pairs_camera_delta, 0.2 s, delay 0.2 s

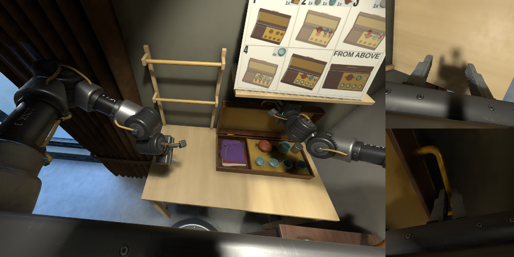R 413 -127 686, 9 -64 76, 3 -77 -64, 9. L -86 118 661, 24 33 91, -9 94 -32, 60. Base. Head 5 52. Camera 759, 0 -62 -78

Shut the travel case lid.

R: position x=-3 y=+26 z=-22 rotation rx=-3.0 ry=+0.1 rz=-0.1 grip=-2 | L: position x=+0 y=+0 z=+0 | base forward=+0 left=+0 turn_left=+0.0 | head pan=-0.1 tilt=-0.1
